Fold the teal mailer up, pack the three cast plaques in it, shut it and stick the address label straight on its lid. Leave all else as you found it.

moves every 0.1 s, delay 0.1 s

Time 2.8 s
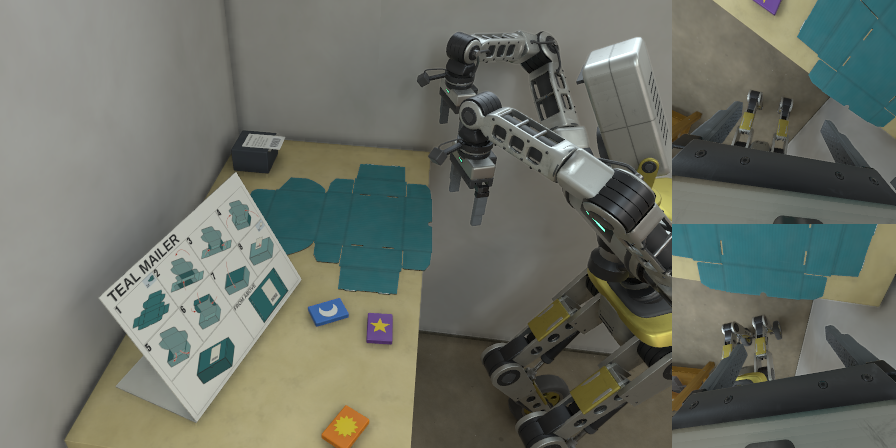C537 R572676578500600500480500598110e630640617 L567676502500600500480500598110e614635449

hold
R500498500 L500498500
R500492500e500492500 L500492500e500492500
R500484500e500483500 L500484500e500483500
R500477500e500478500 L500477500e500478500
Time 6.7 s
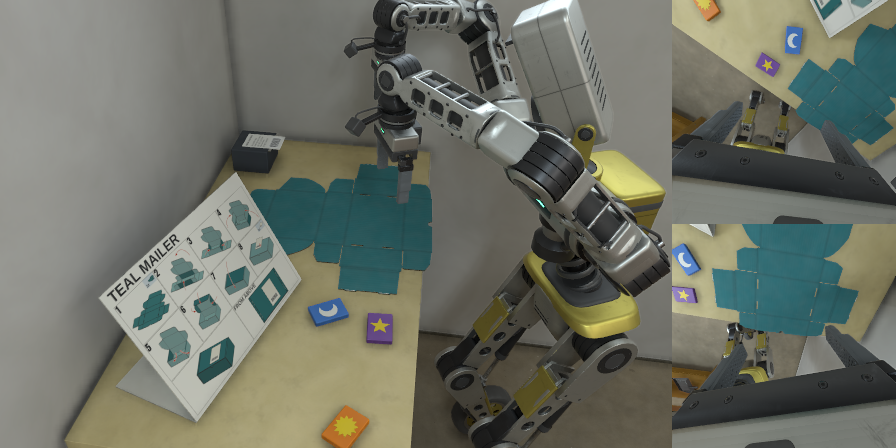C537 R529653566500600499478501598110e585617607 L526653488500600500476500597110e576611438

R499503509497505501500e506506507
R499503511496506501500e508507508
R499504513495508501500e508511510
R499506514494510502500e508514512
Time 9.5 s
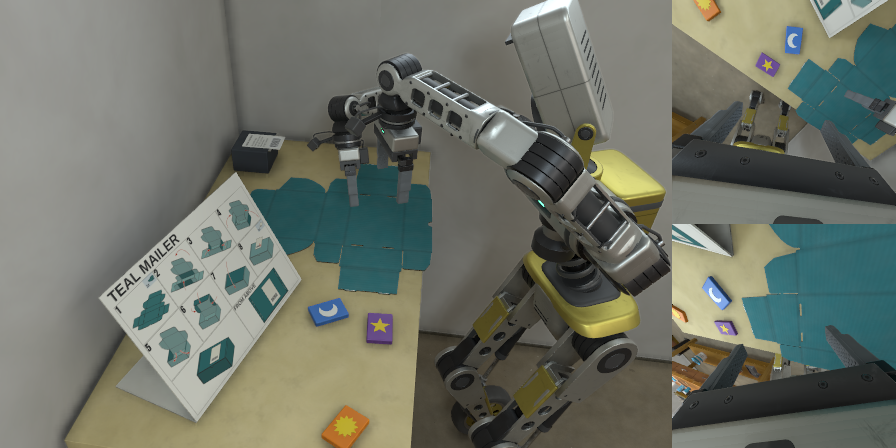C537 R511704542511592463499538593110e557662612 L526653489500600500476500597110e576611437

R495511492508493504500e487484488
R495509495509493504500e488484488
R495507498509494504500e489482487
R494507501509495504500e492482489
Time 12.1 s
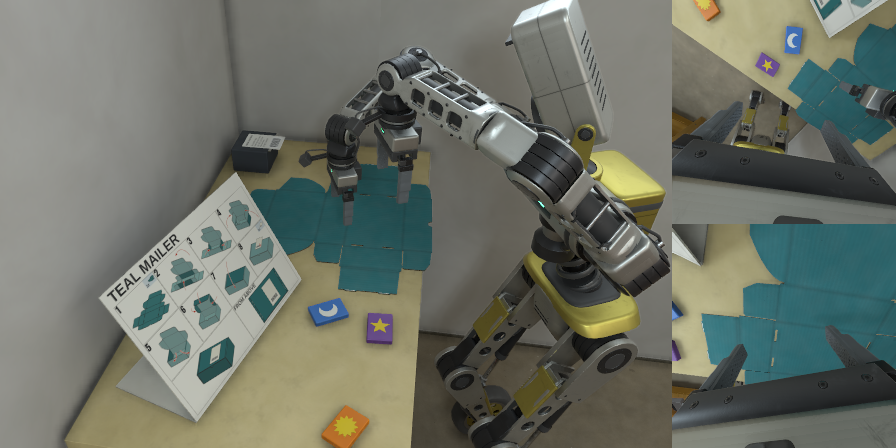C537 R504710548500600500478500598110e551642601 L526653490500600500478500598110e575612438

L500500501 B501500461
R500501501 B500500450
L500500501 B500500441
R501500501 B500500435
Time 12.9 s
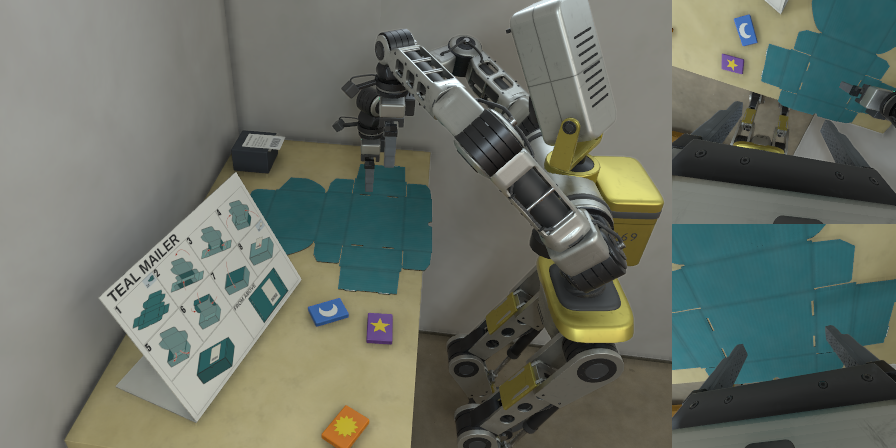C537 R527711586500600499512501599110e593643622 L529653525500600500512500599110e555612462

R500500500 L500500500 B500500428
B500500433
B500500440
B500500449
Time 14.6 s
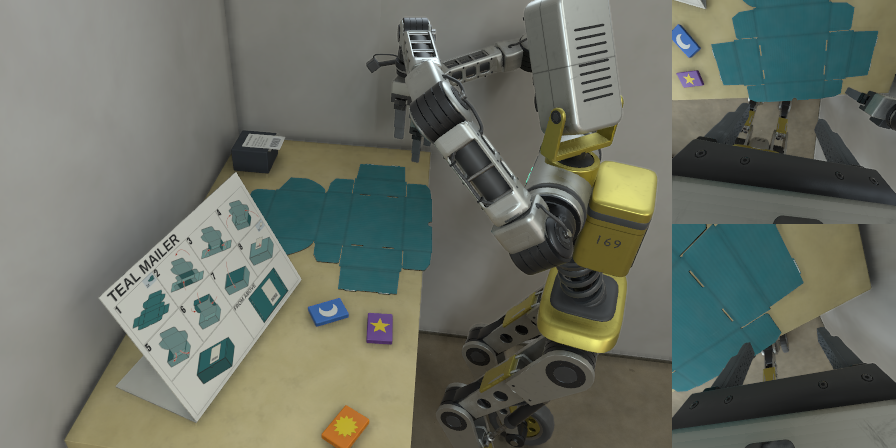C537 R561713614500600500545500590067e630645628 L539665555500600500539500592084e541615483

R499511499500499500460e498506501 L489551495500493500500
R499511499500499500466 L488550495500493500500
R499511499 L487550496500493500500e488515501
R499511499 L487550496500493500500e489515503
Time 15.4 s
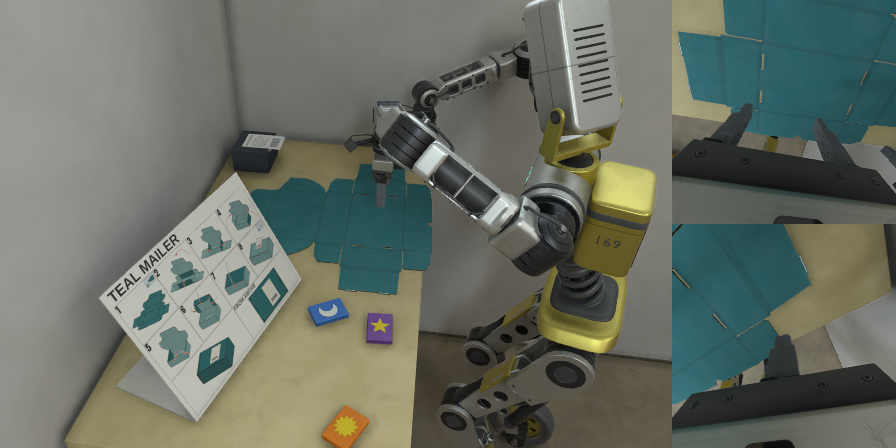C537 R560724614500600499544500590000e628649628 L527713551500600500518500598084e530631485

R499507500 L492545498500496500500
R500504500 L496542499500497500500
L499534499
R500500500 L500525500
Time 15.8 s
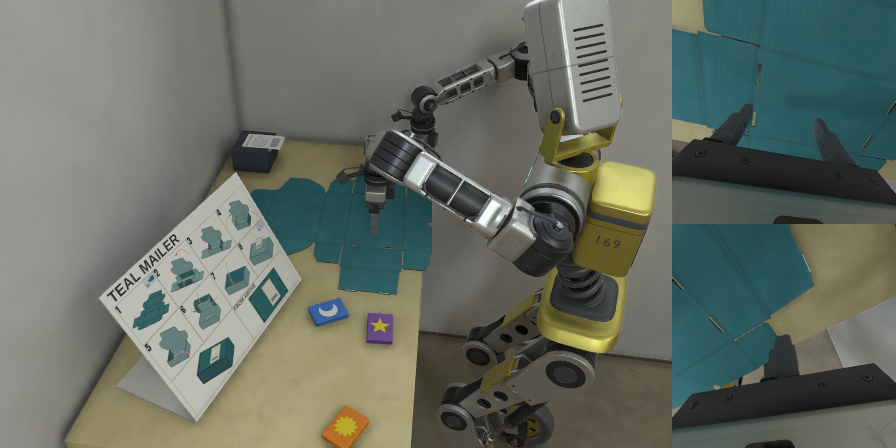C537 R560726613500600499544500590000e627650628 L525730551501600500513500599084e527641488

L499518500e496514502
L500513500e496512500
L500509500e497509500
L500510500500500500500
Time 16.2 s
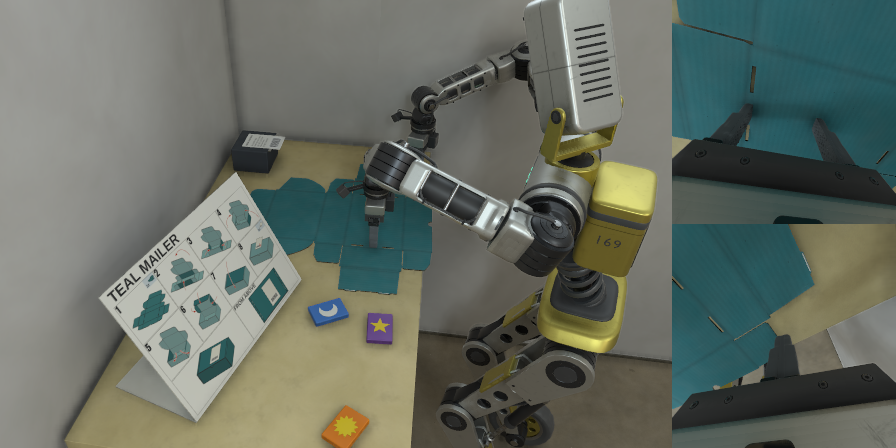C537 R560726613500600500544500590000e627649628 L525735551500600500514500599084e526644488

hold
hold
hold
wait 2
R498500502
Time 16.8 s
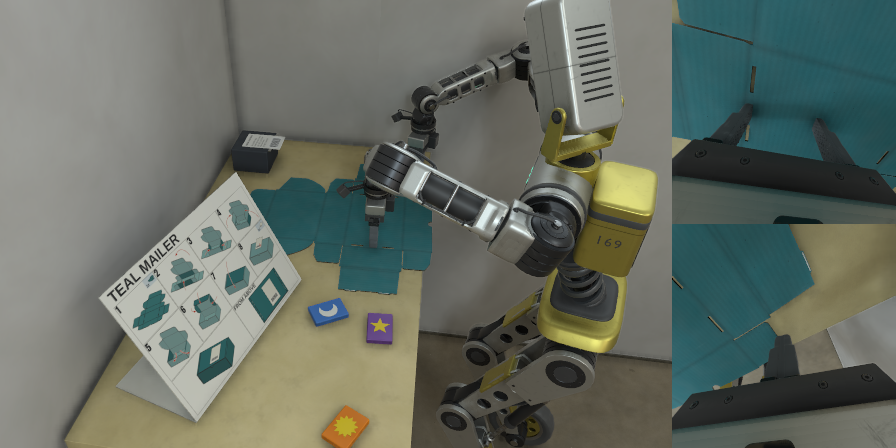C537 R560726613500600500544500590000e627649628 L525735551500600500514500599084e526645488

R497501502
R498501501
hold
hold
R500514500501500500500 L500514500
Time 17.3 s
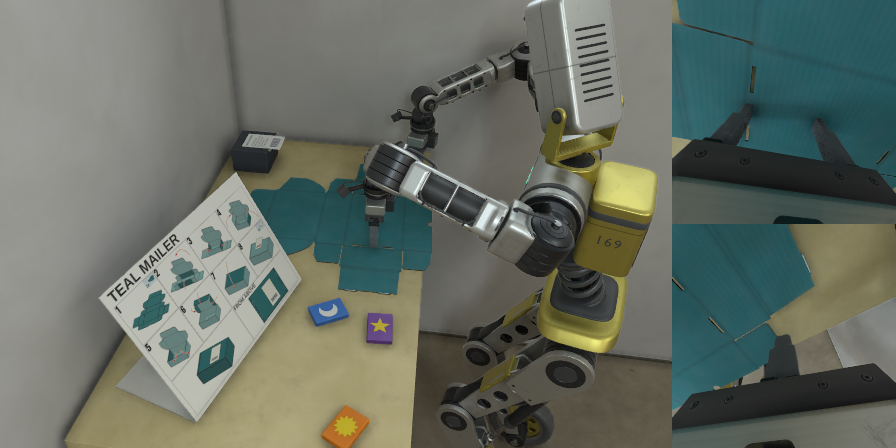C537 R560726614500600500544500590000e627649628 L525735551500600500514500599084e526645488

R500526499e496516502 L500516500
R500526499e496517502 L500517500
R499519499
R498510496
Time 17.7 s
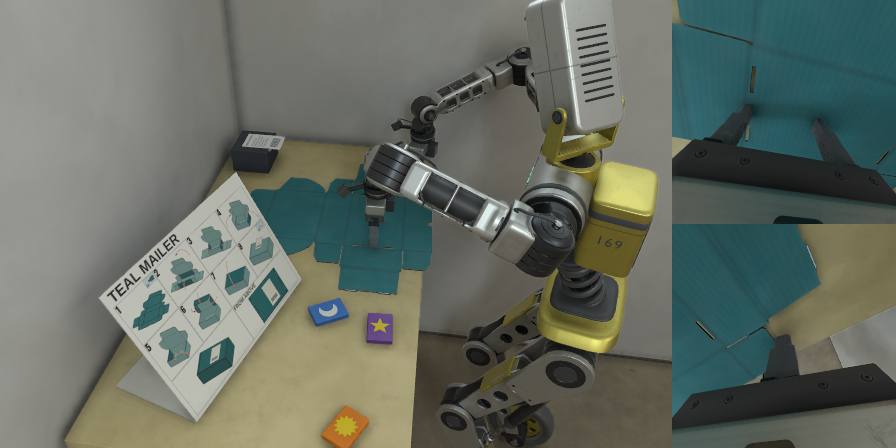C537 R560734613500600501544499590000e625655629 L525735551500600500514500599084e526645488

R497504494
R497500495
R497498495499499500500
R497492495
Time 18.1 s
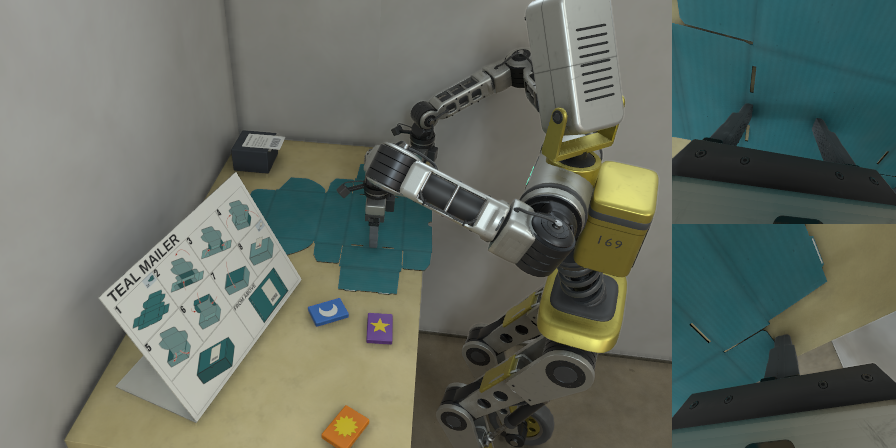C537 R560736612500600502544498590000e625655629 L525735551500600500514500599084e526645488

R497485493498498500500
R497481490498497500500
R496480486499495500500
R495481479498492500500
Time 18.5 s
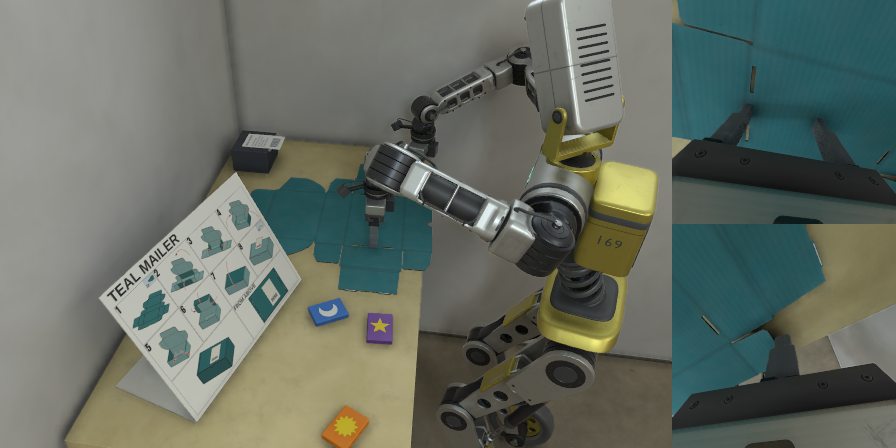C537 R560729610500600502541498591000e625652628 L525735551500600500514500599084e526645488

R494485472498488500500
R493493467498485500500
R493502463496485499500 L500517500
R492504468493489501500e487500496
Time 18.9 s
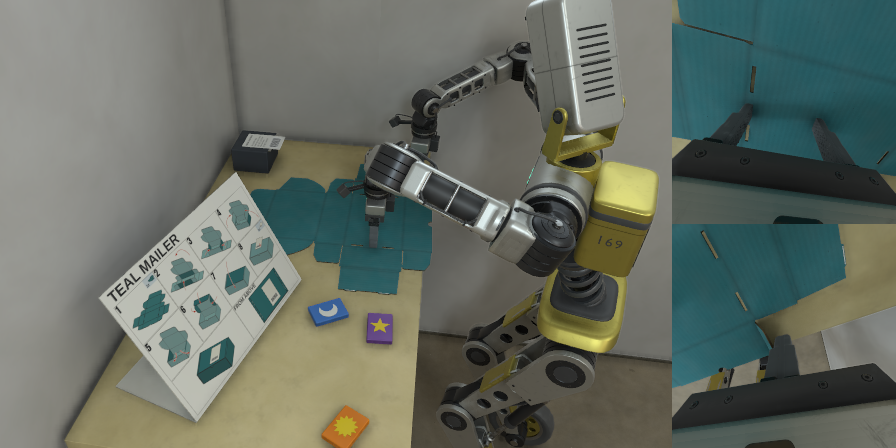C537 R557723597500600500521500598000e620650627 L525735551500600500514500599084e526645488

R493509470489492502500e493505499
R495516472486496502500e496512501
R496522477487499501500e497516502
R496524485492500501500e494514500
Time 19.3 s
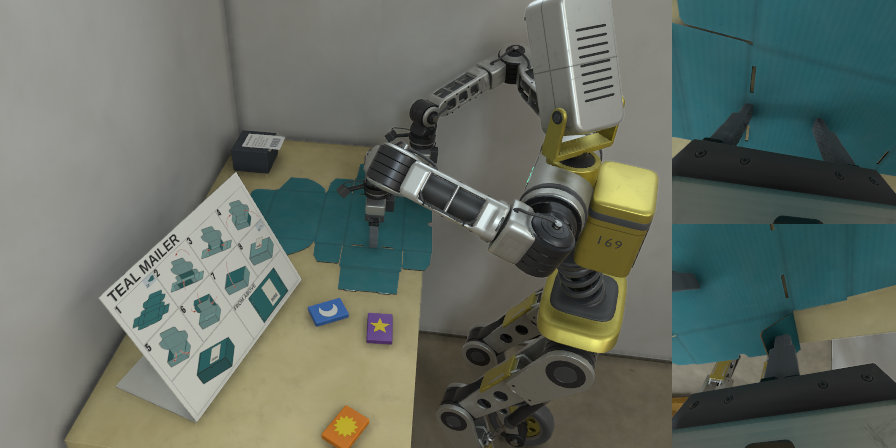C537 R556727585498599485514515598000e617654627 L525735551500600500514500599084e526645488

R497522491496500500500e494508499
R498513496e496504499
R498505499
hold
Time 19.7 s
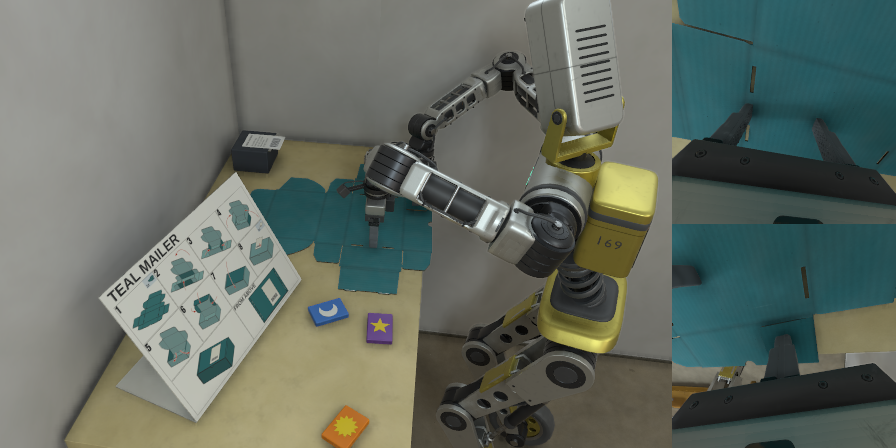C537 R555734582497598480513520597000e616656626 L525735551500600500514500599084e526645488

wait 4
R498501500500500500500
R494486501504500500500
R489470502507500499500
R486464506508500499500
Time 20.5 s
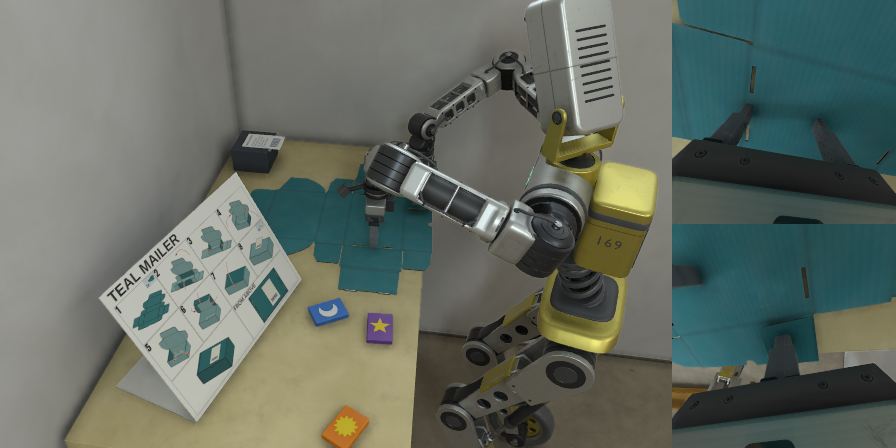C537 R553727582498599486513515598000e614652625 L525735551500600500514500599084e526645488

R483469510508502499500
R476482519506505501500
R470495528503507503500
R467503534502508505500e492502497
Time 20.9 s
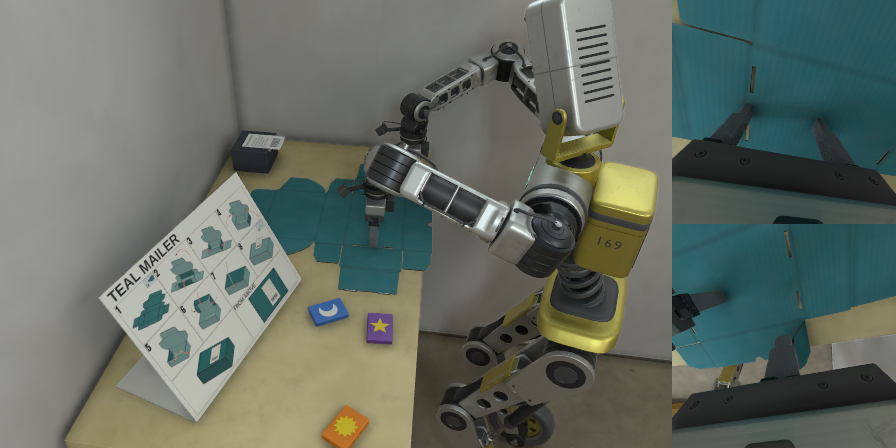C537 R546718588496600494518506598000e610648622 L525735551500600500514500599084e526645488

R465506535502508505500e490503496
R465506535502508505500e489506496
R465506535501508505500e487508495
R464506535501509506500e484507493
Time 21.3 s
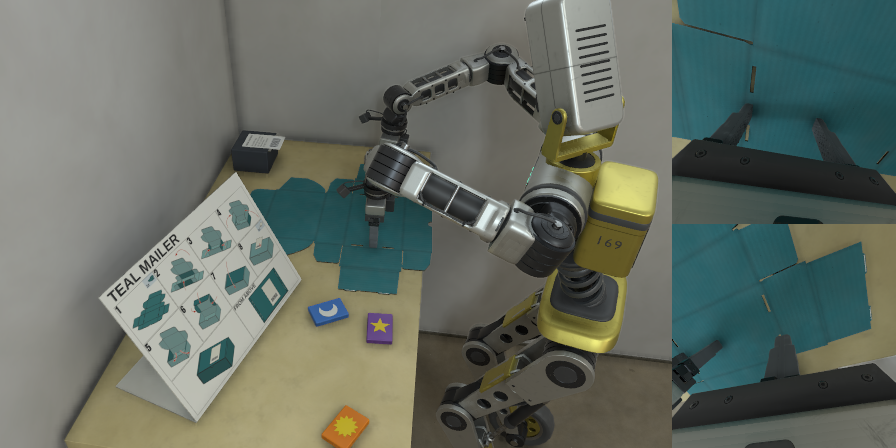C537 R529719605487599498531506595000e605650621 L525735551500600500514500599084e526645488

R467506533502508505500e486509493
R479505521502505503500e490506495
hold
hold
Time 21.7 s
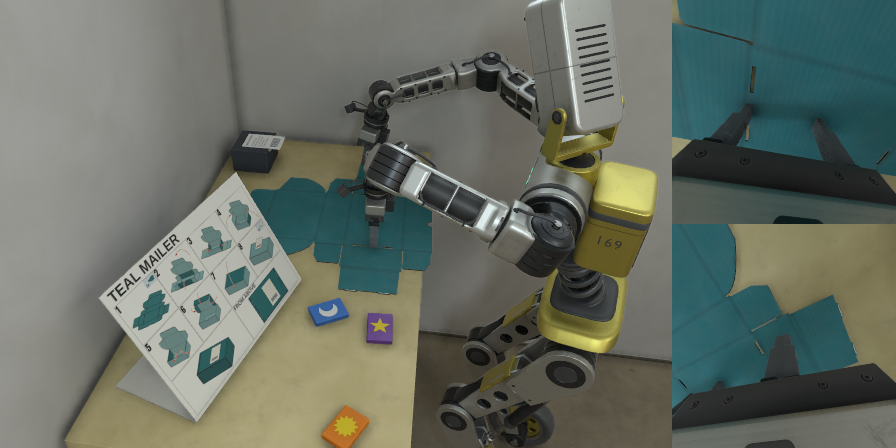C537 R521721614482598501538506592000e600653618 L525735551500600500514500599084e526645488

hold
hold
hold
R498503501
hold
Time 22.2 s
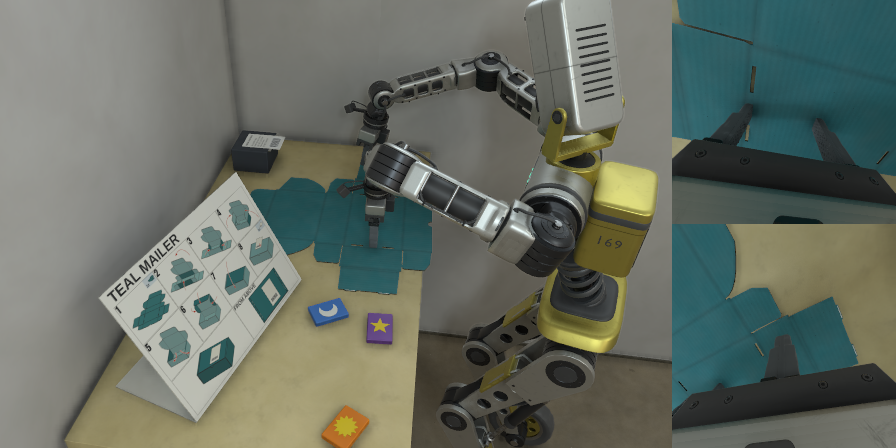C537 R521721613482598502538505592000e600653618 L525735551500600500514500599084e526645488

R498503501
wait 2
R485508512500502501500
R472516522500505503500
R470526519500504502500
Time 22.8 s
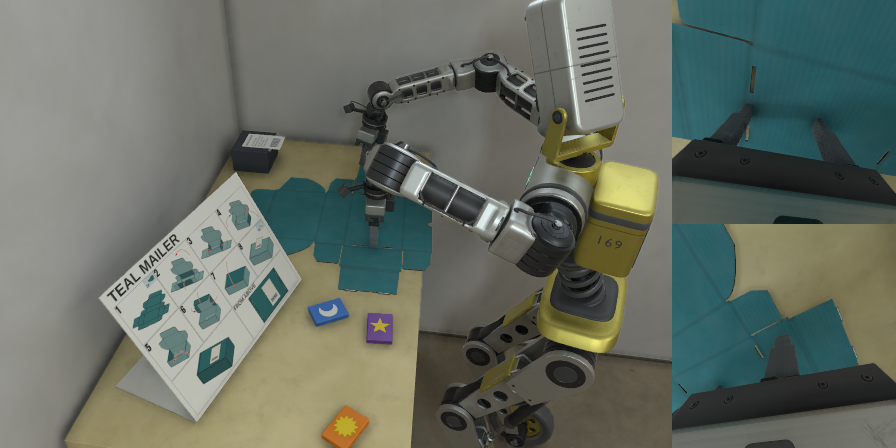C537 R515724618480598502541506591000e596656616 L525735551500600500514500599084e526645488

R475531511
R485529505
R493523501
R496513496
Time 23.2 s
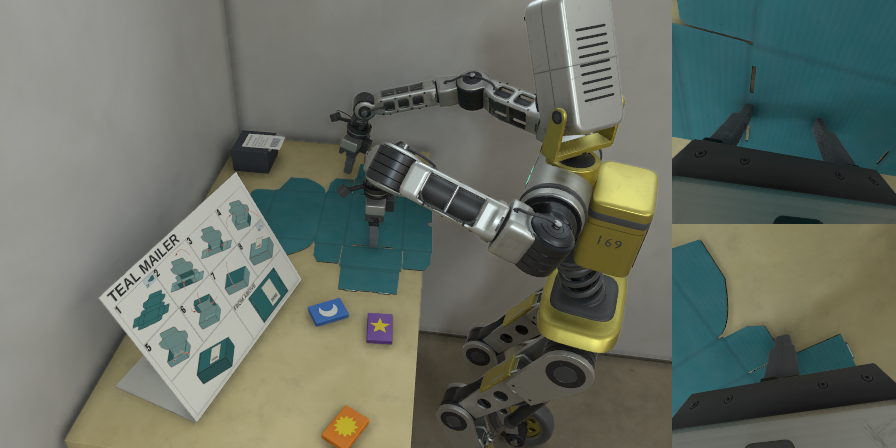C537 R509734621480598503542506590000e589665610 L525735551500600500514500599084e526645488

R497506491
R497503492
R498501495
R497495495499499500500
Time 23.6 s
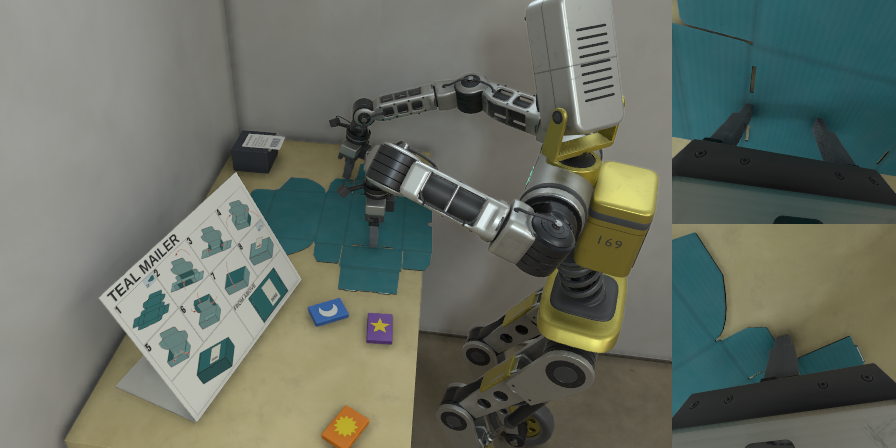C537 R508735619480598504543505590000e589664610 L525735551500600500514500599084e526645488

R497488494499498500500
R497482490500497500500
R496481485500495500500
R495483479500491500500
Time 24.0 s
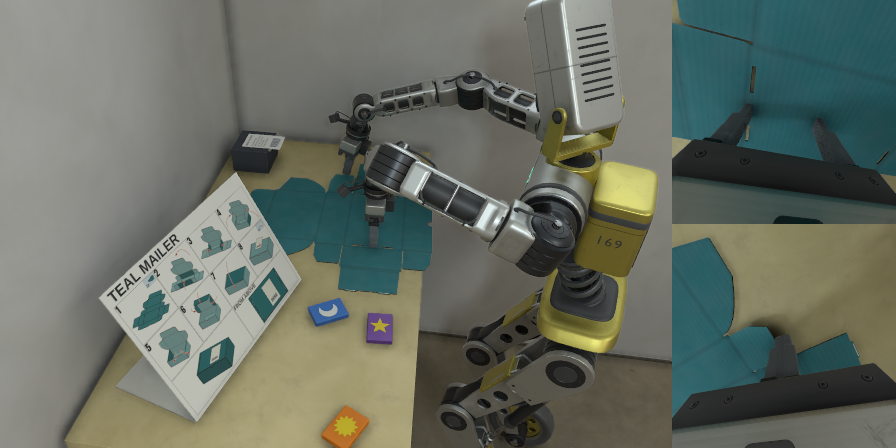C537 R508729618479598505540504591000e590660611 L525735551500600500514500599084e526645488

R493486472500488499500
R492493465501486499500
R492501462501485499500
R493503469496488501500
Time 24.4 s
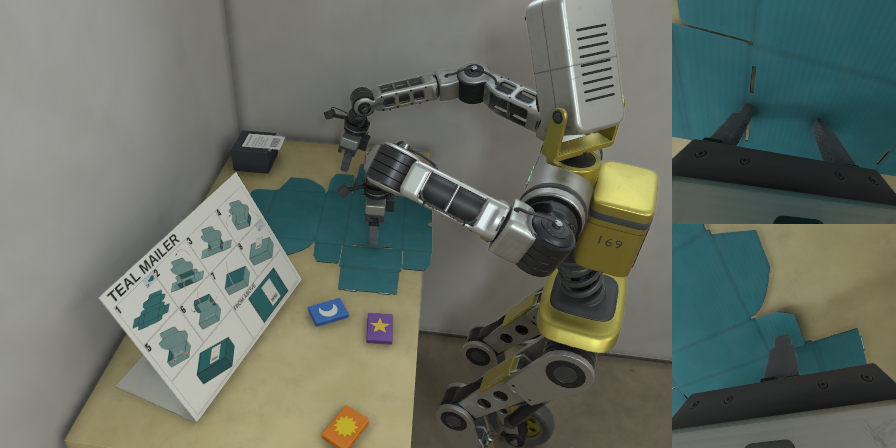C537 R505723604479598503521501598000e587657608 L525735551500600500514500599084e526645488

R494509470490492501500
R495517473487496501500e498512499
R495522477487499502500
R496525485492500501500
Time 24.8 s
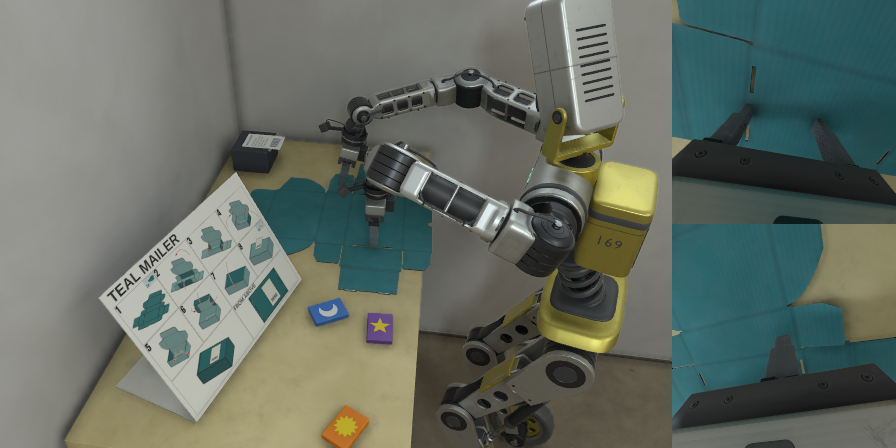C537 R504729591477596486513518598000e586662608 L525735551500600500514500599084e526645488

R497522492497500500500
R498514496
hold
hold
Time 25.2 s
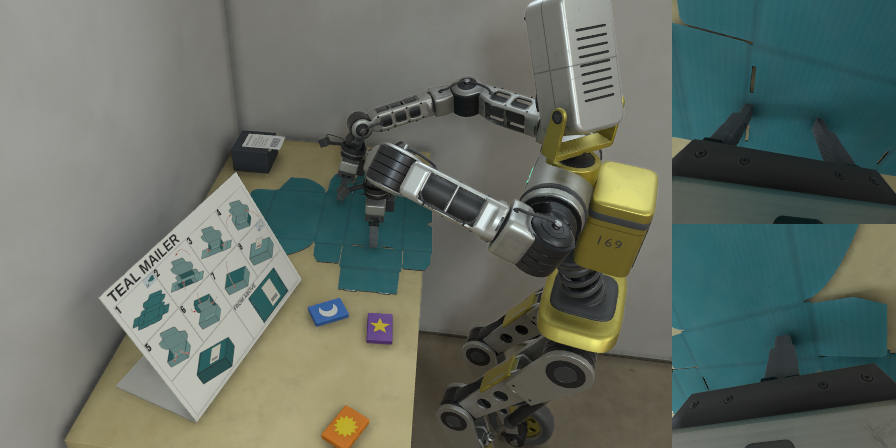C537 R503734589476596483513520597000e585665607 L525735551500600500514500599084e526645488

hold
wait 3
R499499501
R503486501503500499500
R507472501507500499500
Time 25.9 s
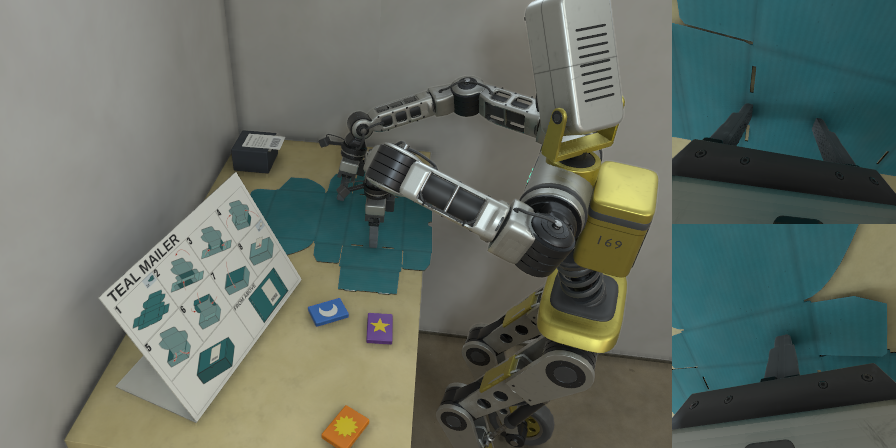C537 R505729589477596487513517598000e586663608 L525735551500600500514500599084e526645488

R509467500508500498500
R512471499508500496500 L500515500
R517482496506500493500 L500508500
R523493492505500489500 L500498500
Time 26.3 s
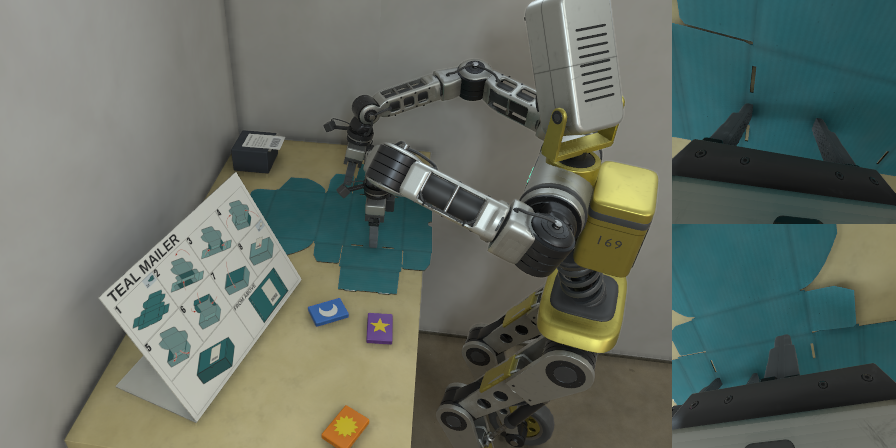C537 R510719588482598496514506599000e588653609 L525735551500600500514500599084e526645488

R528501490504499486500e498490495 L500488500
R528503488503499486500e498493495 L500481500
R518502492e498495497 L500486500
R506502498500500497500
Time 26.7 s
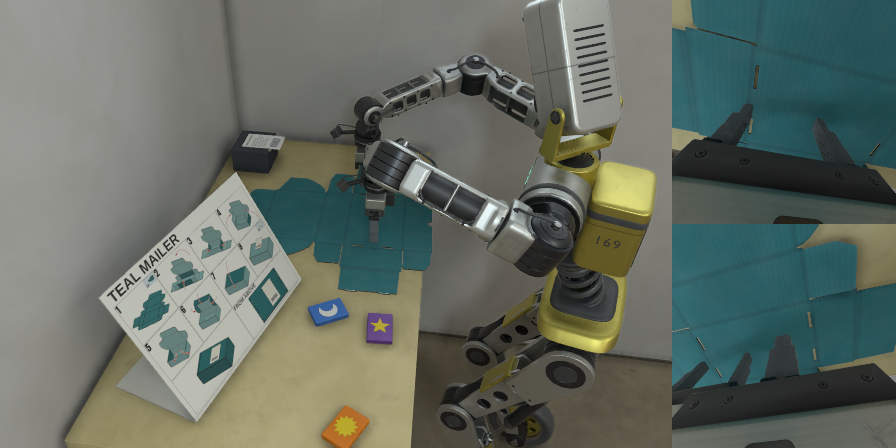C537 R521719583499600501513499599000e588649607 L525729551500600500514500599084e526642487

hold
R500501500
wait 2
R500500500
R501499499
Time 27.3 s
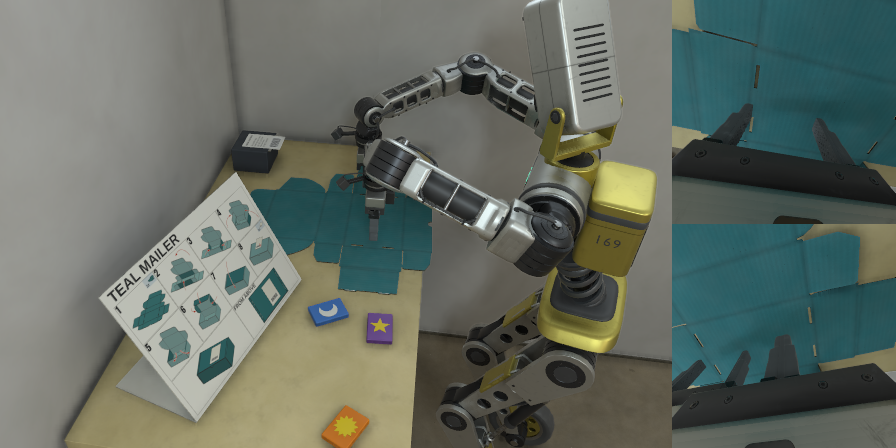C537 R521719583500600500514500599000e588649607 L525729551500600500514500599084e526641487

hold
hold
hold
R503513499500500500540 L484495486501500505460
R506525499500500500540 L467489472501500510460
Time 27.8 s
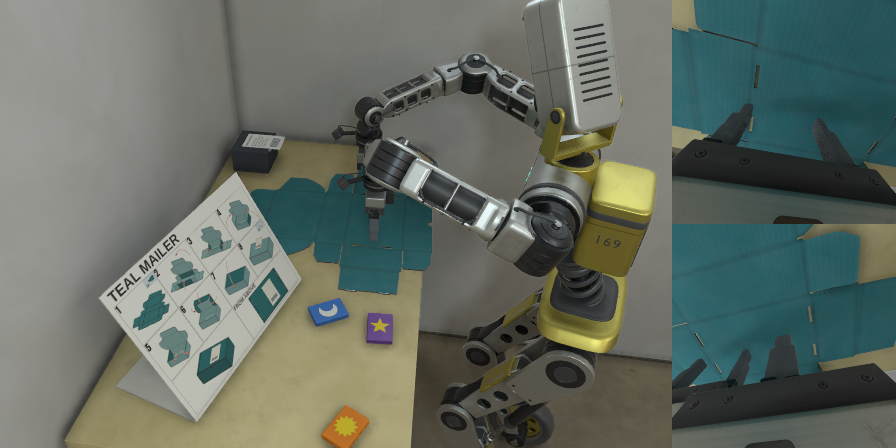C537 R522721583500600500514500599016e588650607 L522729549497600500514500599084e526640484

R506530499500500500540 L461486467502500511460e493488465
R506529499500500500540 L463488467501500511500e490498461
R504525500500500500528 L464493466501500508500e490504461
R502520500 L466498465501500505460e491508462
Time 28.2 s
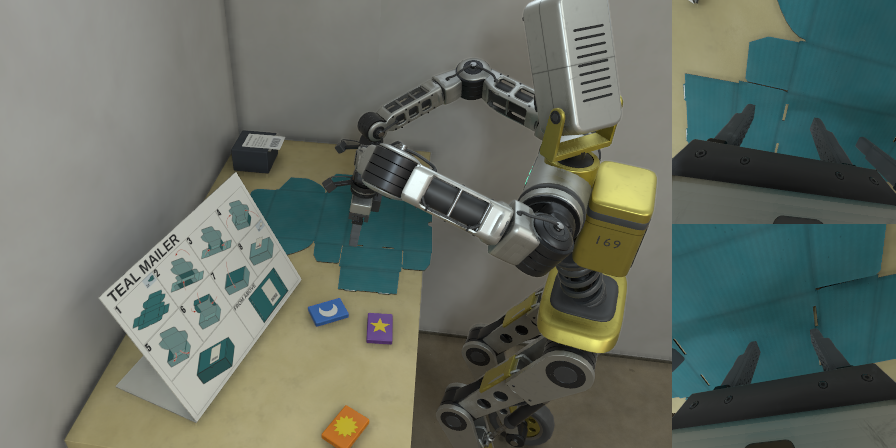C537 R524732583500600500514500599084e588655608 L508724536483599503514500599048e522638468

R500518500 L468502464500500503460e492513463
R500516499 L472505467499500501474
R500516500 L482506479
R500517500 L491504492
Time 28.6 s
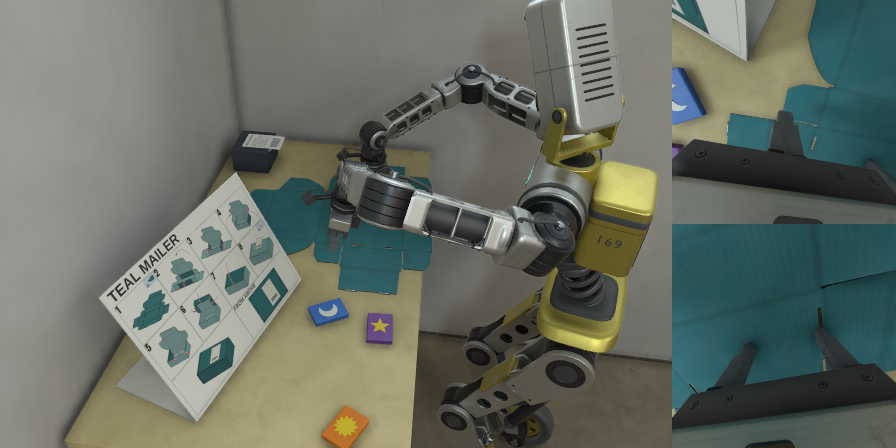C537 R524735583499600500514500599084e587657608 L495724521480598503514500599000e520642455

L497502499500500500500
L498501501
hold
hold
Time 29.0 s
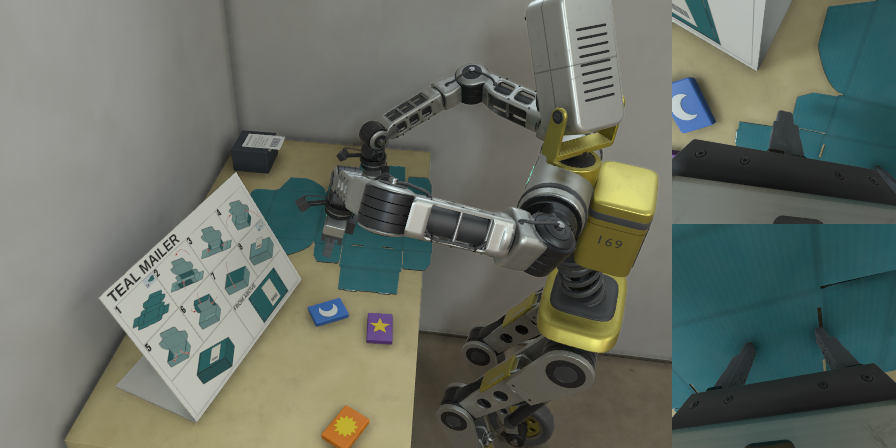C537 R524735583499600500514500599084e587657608 L494725520479598503514500599000e520642454

hold
hold
L497502502
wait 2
L498502501
hold
L498503501
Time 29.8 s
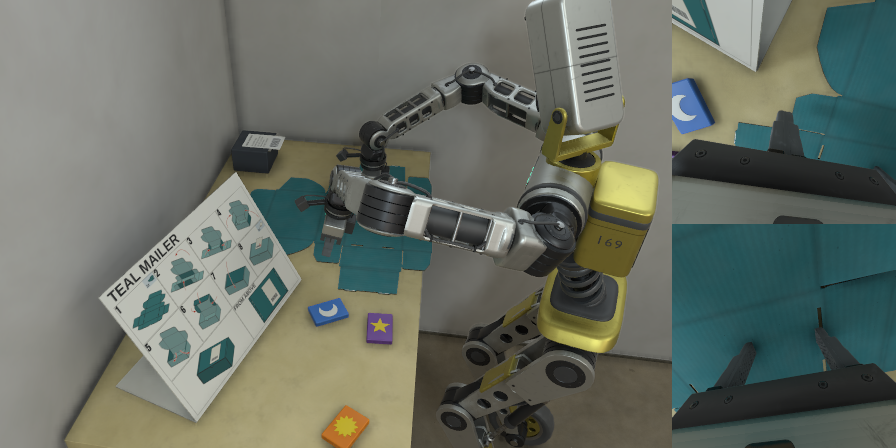C537 R524735583500600500514500599084e587657608 L494725520479598503514500599000e520642455

L498513501
L498526502e495519502
L499528502e494523503
L499522502
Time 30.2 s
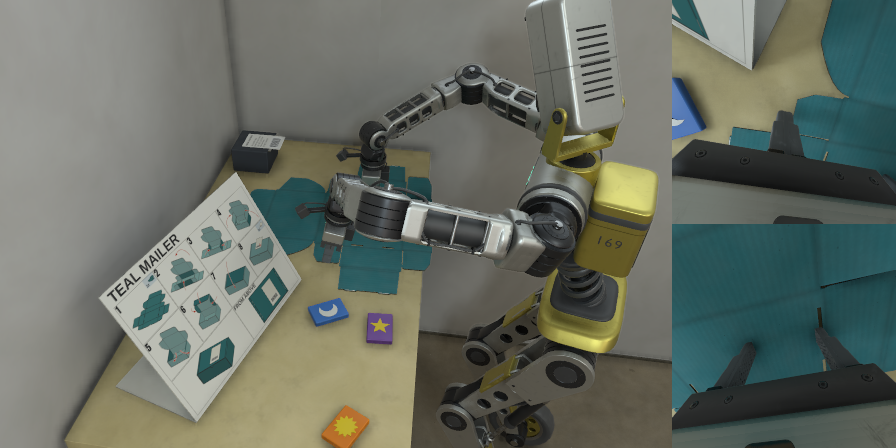C537 R524735583500600500514500599084e587657608 L494734521480598503514500599000e518649456

L499512505
L499505508
L499502509500500500500
L499501506
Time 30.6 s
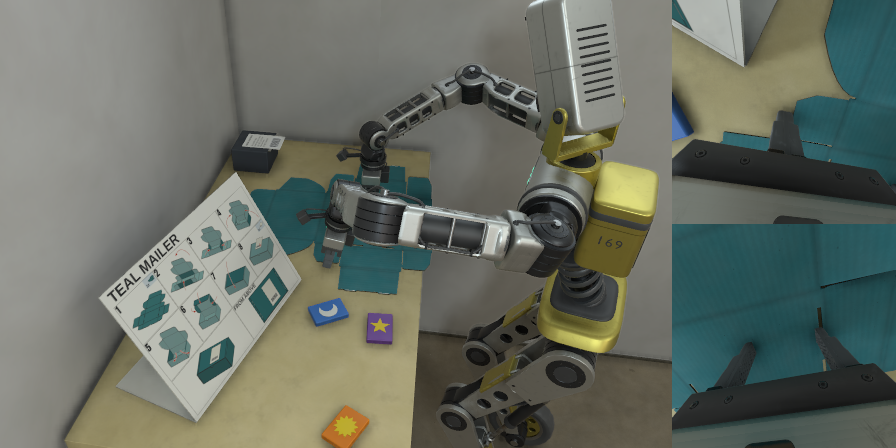C537 R524735583499600500514500599084e587657608 L494735522479598502513501599000e518650458

L499495504
L499488505
L499483508
L500480512
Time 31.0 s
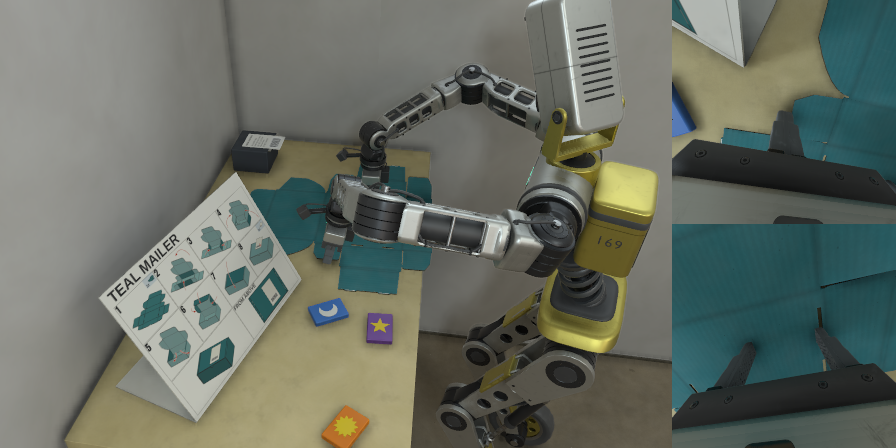C537 R524735583500600500514500599084e587657608 L494731523479598502513501599000e518648458

L500480519
L501483526
L503489533
L504497538
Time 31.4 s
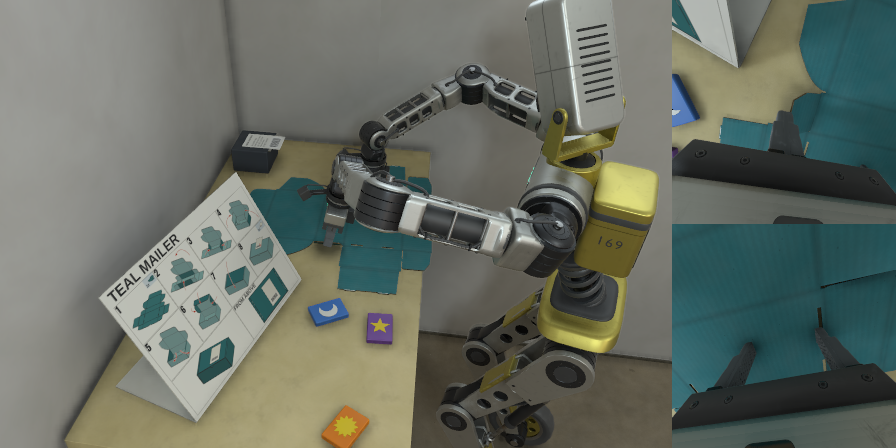C537 R524735583499600500514500599084e587657608 L496722534479598502514501599000e519645464

L503507537506500499500
L502508534512500498500
L502515530514500498500
L501522526513500498500e498513504
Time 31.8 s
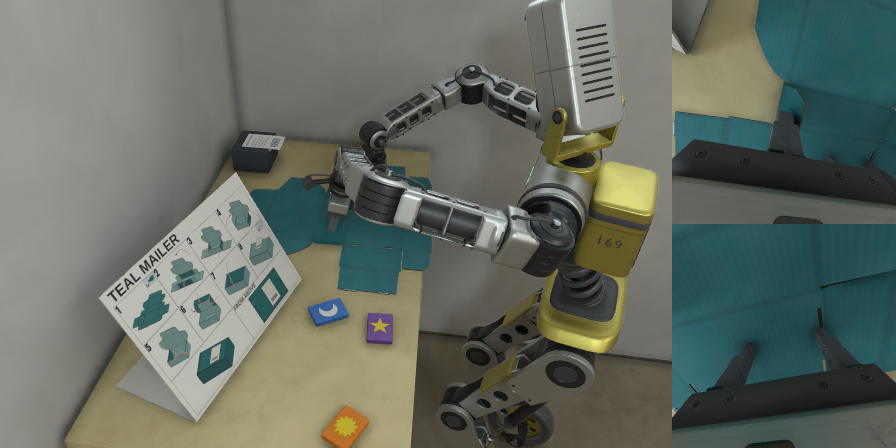C537 R524735583499600500514500599084e587657608 L498726546481597515513487598000e519650471

L500524518508500499500e499512505
L499523511503500500500
L499516506501500500500
L499507503
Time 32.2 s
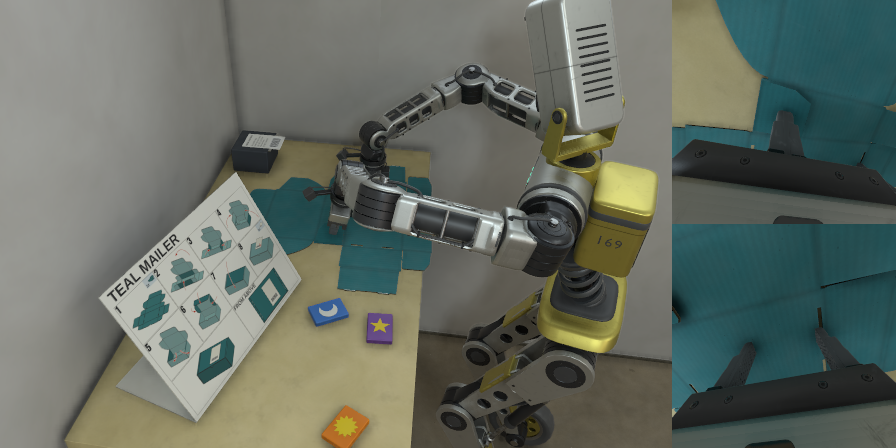C537 R524735583499600500514500599084e587657608 L498733551481596523513479597000e519654473

L499505502500500499500
hold
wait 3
L499504502
L503490502497500500500
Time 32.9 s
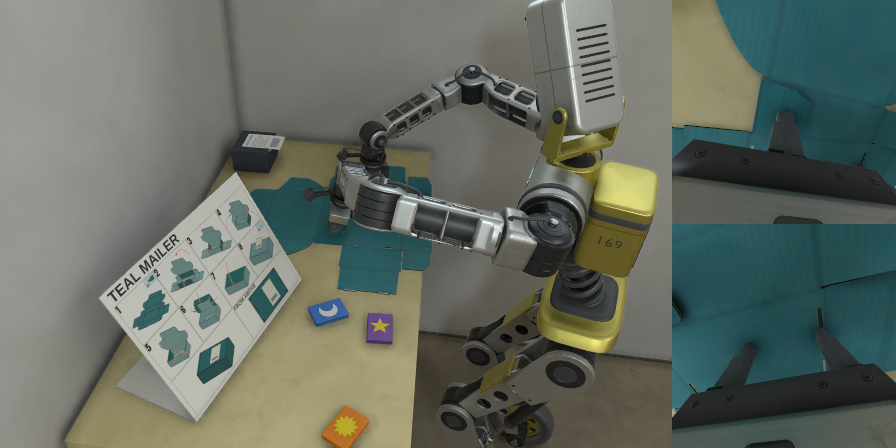C537 R524735583499600500514500599084e587657608 L498733551482596523513479597000e519655473

L508471500492500500500
L513462495490500500500
L517467490491500499500
L524482480493500497500
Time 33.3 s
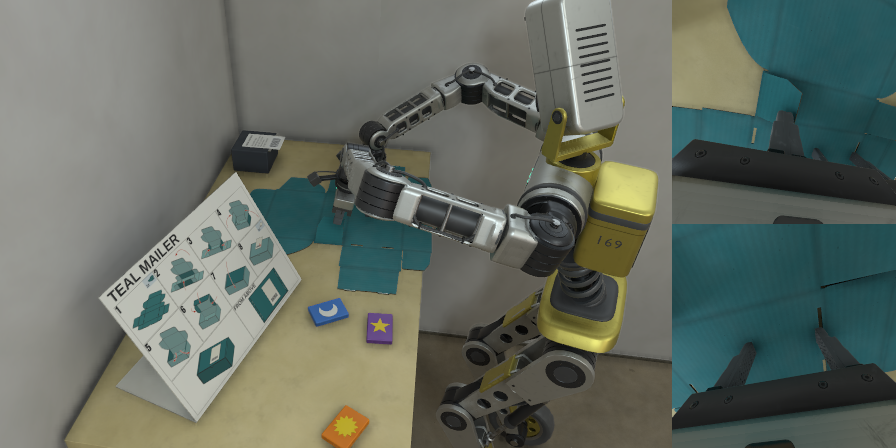C537 R524735583499600500514500599084e587657608 L503721550481597512513490599000e521645475

L531498469495500495500
L535506464497500494500e499489473
L537507463497500494500
L538508463497500493500
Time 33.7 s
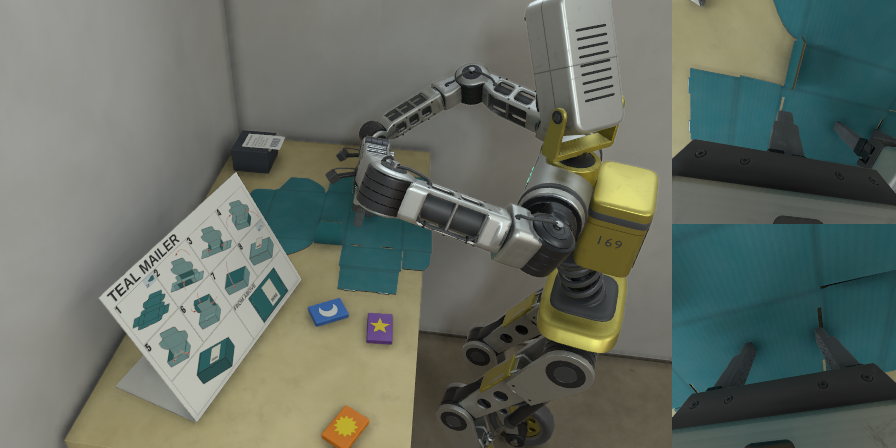C537 R524735583499600500514500599084e587657608 L518719536487599506513495599000e521640464

L537508462496500493500
L537509464496501493500
L536512467497501494500
L533522475498500495500e499505492
